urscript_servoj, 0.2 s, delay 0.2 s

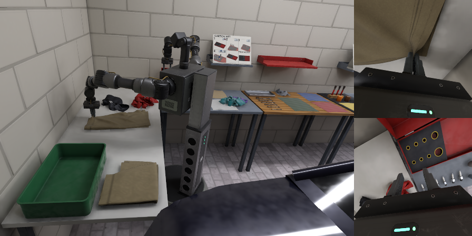R joints 144 53 -141 101 -83 18 10, 476 -515 1083, 7 -16 -99, -91 -42 0, 50. L joints 94 19 -125 57 -57 22 79, 674 270 836, 6 -8 -99, 82 58 0, 4. Torso joints 705. Base. Camera -552 1274 1626, 39 -80 -46, -88 -47 7
servoj([2.5211, 0.9301, -2.4588, 1.7683, -1.4544, 0.3195, 0.1812]) # right
rq_move(138) # right
servoj([1.6479, 0.3304, -2.1778, 0.9864, -0.9957, 0.3907, 1.3766]) # left
rq_move(246) # left
set_torso([0.705])
set_base([0.000, 0.000, 0.0000])

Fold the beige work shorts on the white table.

servoj([2.5203, 0.9296, -2.4589, 1.7673, -1.4540, 0.3197, 0.1808]) # right
servoj([1.6265, 0.3194, -2.1816, 0.9568, -0.9829, 0.3911, 1.3684]) # left
set_base([0.000, 0.000, 0.0001])
